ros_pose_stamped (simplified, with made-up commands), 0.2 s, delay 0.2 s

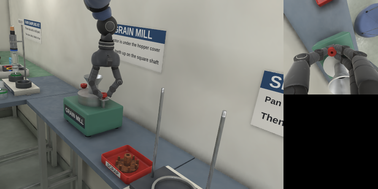R 765 -92 177, 0 0 -100, -91 41 0, 17, tips 0 -20 176, 15 19 177, -15 21 178. Base. Camera 280 -866 482, 63 71 -31, 76 -64 9
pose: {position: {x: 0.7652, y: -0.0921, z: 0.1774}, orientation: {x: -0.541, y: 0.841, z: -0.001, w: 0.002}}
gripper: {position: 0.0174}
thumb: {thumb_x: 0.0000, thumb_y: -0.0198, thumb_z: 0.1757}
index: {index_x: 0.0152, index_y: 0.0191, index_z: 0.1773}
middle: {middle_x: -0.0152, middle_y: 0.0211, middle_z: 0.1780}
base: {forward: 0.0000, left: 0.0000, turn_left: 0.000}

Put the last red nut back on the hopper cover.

pose: {position: {x: 0.7660, y: -0.0922, z: 0.1787}, orientation: {x: -0.542, y: 0.841, z: -0.001, w: 0.003}}
gripper: {position: 0.0242}
thumb: {thumb_x: 0.0000, thumb_y: -0.0237, thumb_z: 0.1761}
index: {index_x: 0.0152, index_y: 0.0234, index_z: 0.1778}
middle: {middle_x: -0.0152, middle_y: 0.0254, middle_z: 0.1785}
base: {forward: -0.0001, left: -0.0001, turn_left: 0.000}
